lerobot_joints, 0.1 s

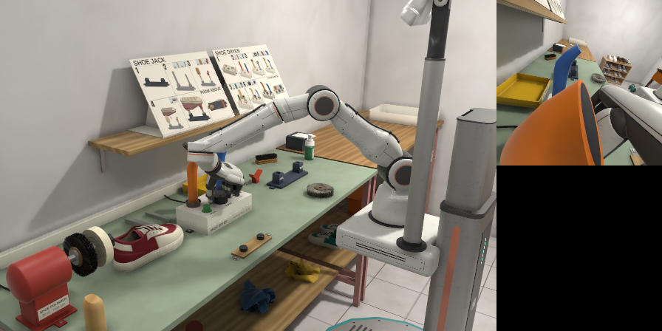R joints -42 44 74 -71 109 127, 618 273 94, 33 -13 -94, -25 -97 5, 34, tips 23 27 177, 22 103 178, 9 62 92, -14 58 82, -31 58 75. Torso joints 465. Base. Camera -459 1454 762, 59 -74 -32, -78 -63 0
{"j1.pos": -42.0, "j2.pos": 44.1, "j3.pos": 73.6, "j4.pos": -70.9, "j5.pos": 109.4, "j6.pos": 126.8, "grip.pos": 25, "thumb_x.pos": 22.7, "thumb_y.pos": 26.9, "thumb_z.pos": 177.1, "index_x.pos": 21.5, "index_y.pos": 102.6, "index_z.pos": 178.3, "middle_x.pos": 9.2, "middle_y.pos": 61.6, "middle_z.pos": 92.0, "ring_x.pos": -13.7, "ring_y.pos": 58.3, "ring_z.pos": 82.5, "little_x.pos": -31.2, "little_y.pos": 58.1, "little_z.pos": 74.8, "t1.pos": 465.2, "forward.pos": 0.0, "left.pos": 0.0, "turn_left.pos": 0.0}

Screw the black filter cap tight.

{"j1.pos": -41.6, "j2.pos": 34.7, "j3.pos": 87.8, "j4.pos": -68.6, "j5.pos": 89.3, "j6.pos": 117.3, "grip.pos": 28, "thumb_x.pos": 21.4, "thumb_y.pos": 24.1, "thumb_z.pos": 177.0, "index_x.pos": 22.1, "index_y.pos": 107.6, "index_z.pos": 178.3, "middle_x.pos": 9.2, "middle_y.pos": 61.6, "middle_z.pos": 96.0, "ring_x.pos": -13.7, "ring_y.pos": 57.8, "ring_z.pos": 85.1, "little_x.pos": -30.5, "little_y.pos": 58.1, "little_z.pos": 75.9, "t1.pos": 464.9, "forward.pos": 0.1, "left.pos": 0.2, "turn_left.pos": 0.0}
